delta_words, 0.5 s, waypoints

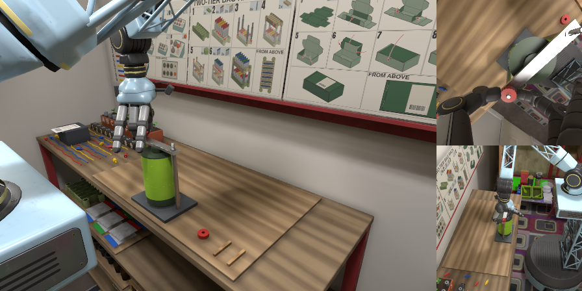R -229 283 778, 0 100 0, -6 0 -100, 24, tips 0 -26 158, 30 124 157, 0 22 161, -30 124 157. Base. Camera 1275, -1 38 93, 100 2 0

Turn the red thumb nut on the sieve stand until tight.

R left 1 cw 49 close 19t500513494i500486511m500480490r500486512 B500500500
